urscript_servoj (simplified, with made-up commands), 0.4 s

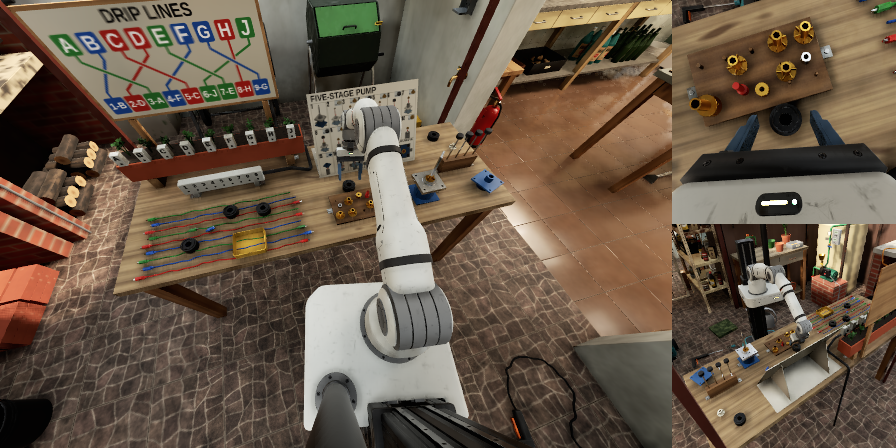R joints -4 68 58 2 81 3, 662 51 68, -46 1 -89, 1 100 1, 74. Torso joints 532. Base. Camera -8 146 788, 52 -3 -85, -5 -100 0
servoj([-0.0688, 1.1921, 1.0125, 0.0433, 1.4136, 0.0589])
rq_move(84)
set_torso([0.532])
set_base([0.000, 0.000, 0.0000])

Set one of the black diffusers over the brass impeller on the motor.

servoj([-0.0713, 1.2589, 0.9779, 0.0451, 1.3819, 0.0607])
